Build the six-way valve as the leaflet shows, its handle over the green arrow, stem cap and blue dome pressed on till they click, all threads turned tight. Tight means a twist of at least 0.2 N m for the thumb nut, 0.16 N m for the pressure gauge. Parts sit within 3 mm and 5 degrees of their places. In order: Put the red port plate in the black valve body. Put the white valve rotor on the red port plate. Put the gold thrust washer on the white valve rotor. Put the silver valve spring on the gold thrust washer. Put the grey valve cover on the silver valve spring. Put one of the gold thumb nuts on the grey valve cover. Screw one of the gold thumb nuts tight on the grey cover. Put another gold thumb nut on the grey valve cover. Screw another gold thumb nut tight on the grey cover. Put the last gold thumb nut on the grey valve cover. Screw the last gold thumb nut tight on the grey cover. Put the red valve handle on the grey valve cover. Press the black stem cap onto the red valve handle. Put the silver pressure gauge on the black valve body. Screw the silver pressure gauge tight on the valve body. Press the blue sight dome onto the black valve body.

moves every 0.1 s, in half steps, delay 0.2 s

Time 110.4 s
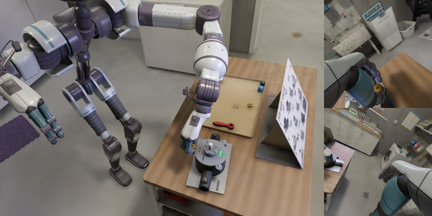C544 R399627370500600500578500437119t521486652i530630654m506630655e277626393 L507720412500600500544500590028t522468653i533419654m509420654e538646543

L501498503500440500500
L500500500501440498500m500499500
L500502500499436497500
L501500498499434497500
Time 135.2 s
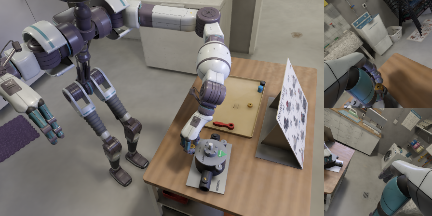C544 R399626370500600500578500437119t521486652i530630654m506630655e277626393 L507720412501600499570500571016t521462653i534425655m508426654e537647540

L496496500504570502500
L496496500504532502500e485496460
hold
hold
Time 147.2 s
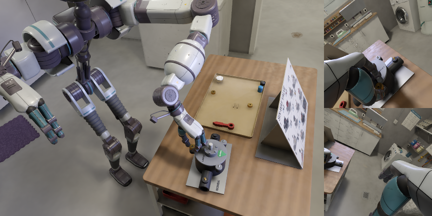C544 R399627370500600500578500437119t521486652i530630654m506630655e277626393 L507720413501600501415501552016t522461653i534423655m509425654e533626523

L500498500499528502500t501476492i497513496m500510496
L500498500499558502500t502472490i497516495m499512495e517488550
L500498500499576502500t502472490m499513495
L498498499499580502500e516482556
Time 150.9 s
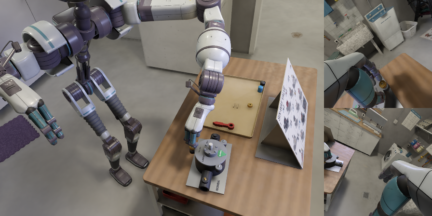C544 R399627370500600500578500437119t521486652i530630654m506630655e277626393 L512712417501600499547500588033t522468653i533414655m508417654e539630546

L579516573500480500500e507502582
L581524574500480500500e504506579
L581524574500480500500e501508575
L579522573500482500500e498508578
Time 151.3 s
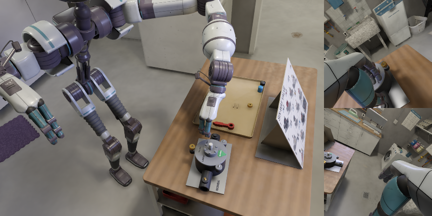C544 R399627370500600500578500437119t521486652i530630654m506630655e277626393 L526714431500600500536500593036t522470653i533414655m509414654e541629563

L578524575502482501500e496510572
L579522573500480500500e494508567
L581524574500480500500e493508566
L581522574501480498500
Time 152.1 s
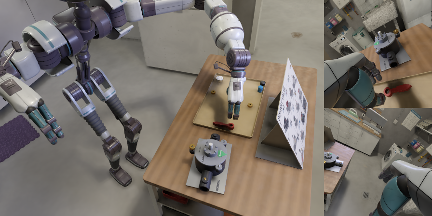C544 R399627370500600500578500437119t521486652i530630654m506630655e277626393 L558723461500600500509500600036t522470653i533414655m509414654e538633591

L579522573501482498500e488510545
L581522574500480500500e488510541
L577522569500480500500e489510535
L570520566501482498500e491508531
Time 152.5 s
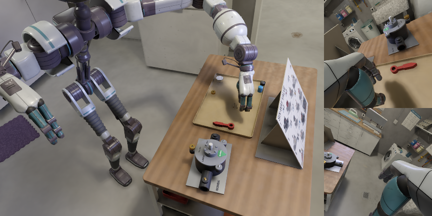C544 R399627370500600500578500437119t521486652i530630654m506630655e277627393 L576728479500600500494500600036t522470653i533414655m509414654e536635602

L558516553501486498500e493506521
L541512537500490500500
L526504520500494500500
L511504510
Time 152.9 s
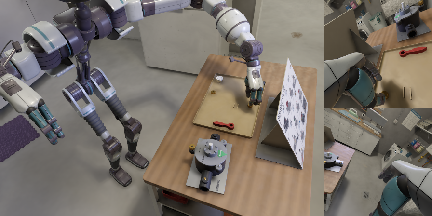C544 R399627370500600500578500437119t521486652i530630654m506630655e277627393 L589732492500600500483500598036t522470653i533414655m509414654e534637608

hold
hold
L496510500501496498500
L490522497501492498500
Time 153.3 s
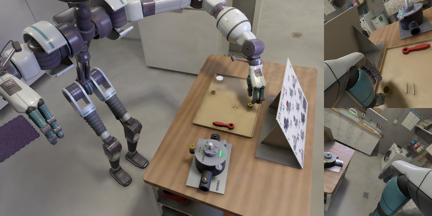C544 R399627370500600500578500437119t521486652i530630654m506630655e277627393 L592733494500600500481500598036t522470653i533414655m509414654e533638609

L488536496500488500500
L489542494500488500500
L492538498
L496526498
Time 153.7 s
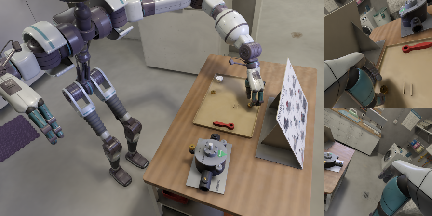C544 R399627370500600500578500437119t521486652i530630654m506630655e277627393 L590738493500600500475500597036t522470653i533414655m509414654e533638608

L500518500e502500492
L500514500
L500508500
hold
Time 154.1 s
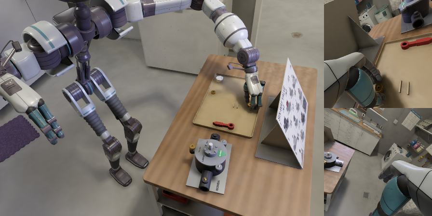C544 R399627370500600500578500437119t521486652i530630654m506630655e277627393 L589743493500600500473500596036t522470653i533414655m509414654e534640607

hold
Lt500498500i500503499m500501500
Lt500495500i500506499m500504500
Li500505500
Lt500495500i500503500m500504500
Lt500496500i500503500m500504500
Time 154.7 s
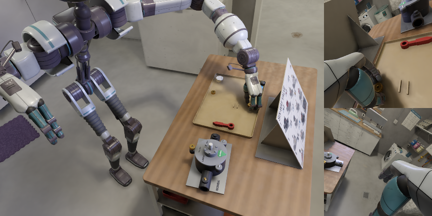C544 R399627370500600500578500437119t521486652i530630654m506630655e277626393 L589744493500600500473500596034t522470653i533416654m509415654e534640607

Lt500496500i500505500m500504500
Lt500495500m500504501
Lt500494499i500504500m500504500
Lt500494500i500505500m500505500
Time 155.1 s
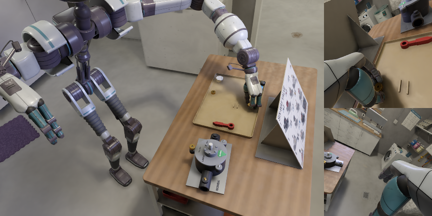C544 R399627370500600500578500437119t521486652i530630654m506630655e277626393 L589744493500600500473500596025t522466654i533421654m509420654e534640606

L501502498t500499500i501500500m500506500
Lt500495498i500501499m500502499
Lt500489497i499503499m500503498
Lt501484495i499506498m499504497
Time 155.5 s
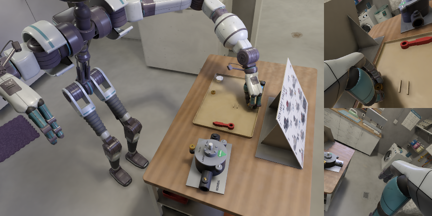C544 R399627370500600500578500437119t521486652i530630654m506630655e277626393 L589744493500600500473500596019t522464654i534425655m509424655e534640606

Lt501488497i499505499
Lt501488497
Li499506498m500505498
hold
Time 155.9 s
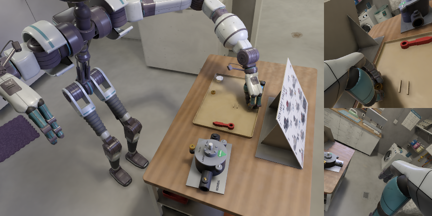C544 R399627370500600500578500437119t521486652i530630654m506630655e277626393 L589744493500600500473500596017t522461653i534425654m509424654e534640606

L500498500t500488497
L498488499500498500500
L497474494500496500500
L486464475500488500500
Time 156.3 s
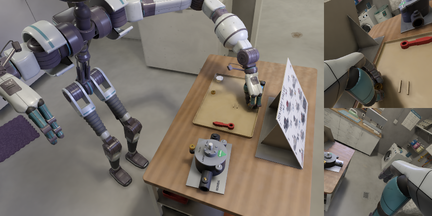C544 R399627370500600500578500437119t521486652i530630654m506630655e277626393 L589744493500600500473500596017t522461653i534425654m509424654e534640606

L476464456500480500500
L465470441500474500500e508480475
L462474435502470501500e507504479
L457474426502466501500e509518471
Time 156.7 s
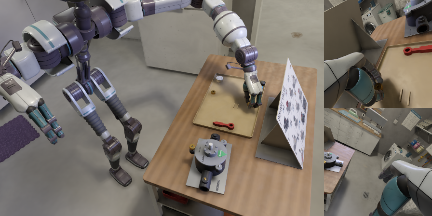C544 R399626371500600500578500437119t521486652i530630654m506630655e277626393 L587738488500600500465500594017t521461653i534425654m509424654e535636605

L453470417501458498500
L447466407501454498500
L444466401501454498500
L444468401500454500500e516502405
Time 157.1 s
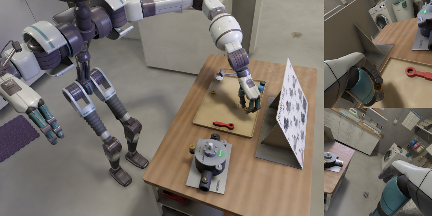C544 R399627370500600500578500437119t521486652i530630654m506630655e277627393 L579733474500600501444499583017t521461653i534425654m509424654e537637599

L444468403500454500500e513496396
L444466403501454498500e510494386
L444468405503454499500e505496374
L444466403503454499500e498494366
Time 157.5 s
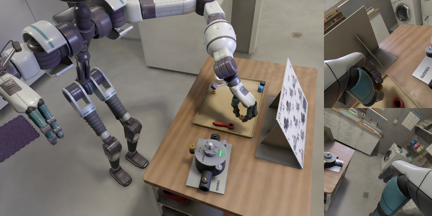C544 R399626370500600500578500437119t521486652i530630654m506630655e277626393 L568725453499600500420499560017t521461653i534425654m509424654e540638581

L444466403503454499500e490494359
L440470403503454499500e482496357
L443468402503454499500e472496355
L443470402503454499500e462496356
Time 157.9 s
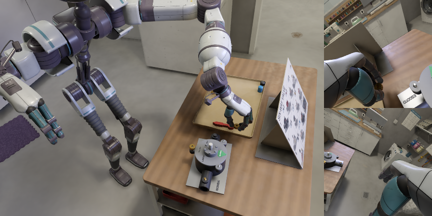C544 R399627370500600500578500437119t521486652i530630654m506630655e277626393 L557719434499600500405499531017t521461653i534425654m509424654e540637555

L443474402503454499500e452488351
L442484404503454499500e442490352
L444490405503454499500e433500357
L446496409503456499500e425512366
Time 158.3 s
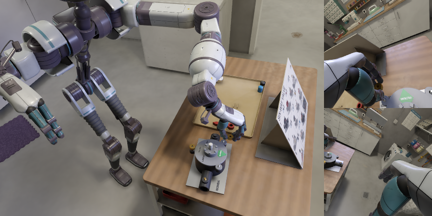C544 R399627370500600500578500437119t521486652i530630654m506630655e277626393 L546712414499600500400499498017t521461653i534425654m509424654e534636526

L450510418502460501500e423522379
L459516431502468501500e429524402
L471516451501476498500e443520432
L482508470501486498500e462510460
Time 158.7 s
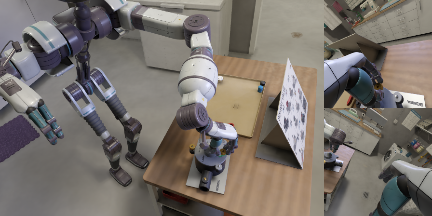C544 R399627370500600500578500437119t521486652i530630654m506630655e277627393 L535712395499600501405499468017t521461653i534425654m509424654e520638499

hold
hold
L502500501498500499500
hold
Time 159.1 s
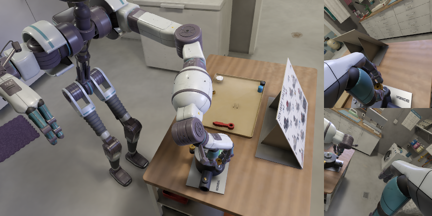C544 R399627370500600500578500437119t521486652i530630654m506630655e277626393 L531714388499600501410500457017t521461653i534425654m509424654e511641489

hold
L501510498
L504518497
L503520499
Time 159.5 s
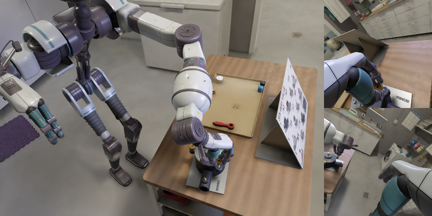C544 R399627370500600500578500437119t521486652i530630654m506630655e277626393 L531714388499600501410500457017t521461653i534425654m509424654e512641489

L503514499
L500512500
L500514500
L499514502
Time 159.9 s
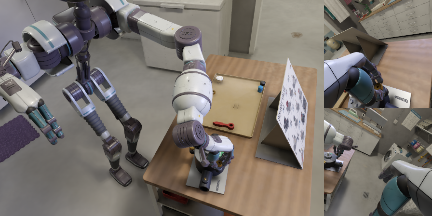C544 R399627370500600500578500437119t521486652i530630654m506630655e277626393 L532717388499600501410500457017t521461653i534425654m509424654e511643488

L500514500
hold
hold
hold
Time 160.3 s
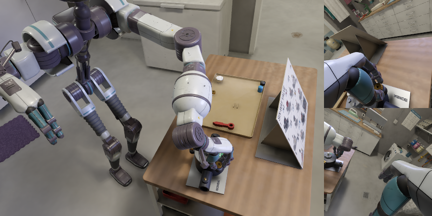C544 R399627370500600500578500437119t521486652i530630654m506630655e277626393 L531720388499600501410500457017t521462653i534426654m509424654e511644488

hold
L502504501500502500500
L503502504498506499500
L503502504498518499500
L504502502498534499500e529484531
L504502502500562500500
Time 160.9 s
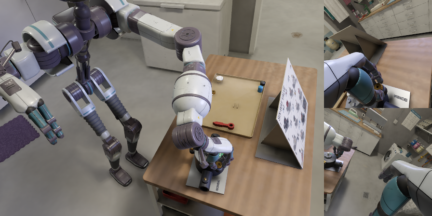C544 R399627370500600500578500437119t521486652i530630654m506630655e277626393 L531719388500600500409500458016t521462653i534426654m509424654e512644489

L504502502500588500500e559474576
L504502502499602502500
L503502504499604502500e560480592
L504502502499604502500
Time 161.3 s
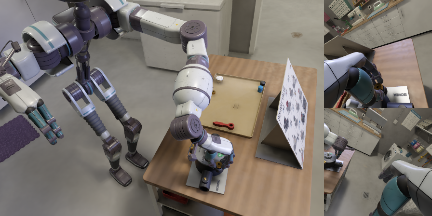C544 R399627370500600500578500437119t521486652i530630654m506630655e277626393 L532719388501600500400501497017t522462653i534426654m509425654e519640499

L504502502499602502500e544492584
L504502502496594503500
L504502502496584503500e524484553
L504502502498576504500
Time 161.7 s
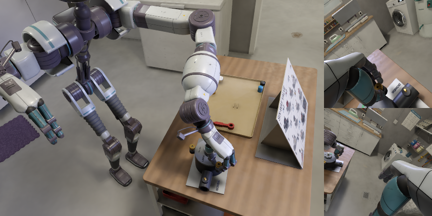C544 R399627370500600500578500437119t521486652i530630654m506630655e277626393 L532720388501600501418500557016t522462653i534425654m509425654e529637516

L504502502499568502500e510496523
L502502501498562504500
L502500501499560502500
L503502499499560502500
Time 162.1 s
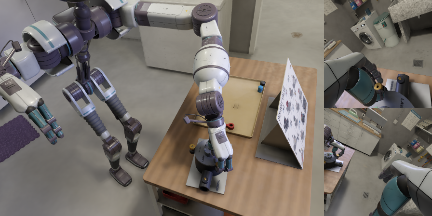C544 R399626370500600500578500437119t521486652i530630654m506630655e277626393 L532720388501600501463499593016t522461653i534425654m509425654e533635523

L503502499499558502500
L503500499499558502500e490574493
L501500498499562502500e479596480
L503500499499570502500e466602462
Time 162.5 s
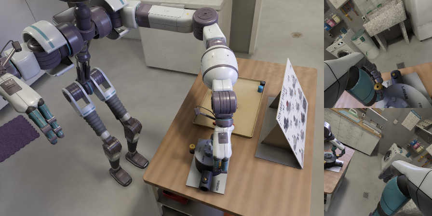C544 R399626370500600500578500437119t521486652i530630654m506630655e277626393 L532720388501600501509499600016t522461653i534425654m509425654e533642524

L503500499499578502500e452584437
L503500499500584500500
L501500498501590498500
L499500497503570499500
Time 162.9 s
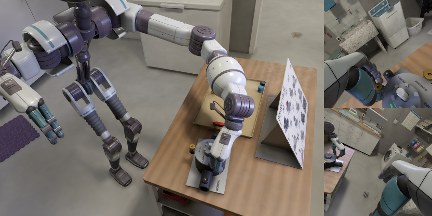C544 R399626370500600500578500437119t521486652i530630654m506630655e277626393 L532720388500600500548500588016t522461653i534425654m509424654e527661517

L499500497502536501500t498490497i499507498
hold
hold
Lm500504499
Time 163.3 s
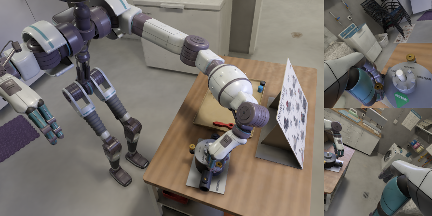C544 R399627370500600500578500437119t521486652i530630654m506630655e277626393 L532720388500600499586500552016t523461653i534424654m509424654e518660501

L501500498501498498500t500495499i499503499m500502499
L501500498501494498500t501500500i500499500m500501500
L500500500500488500500t500501500m500499500
L500500500500476500500i500499500e522502532
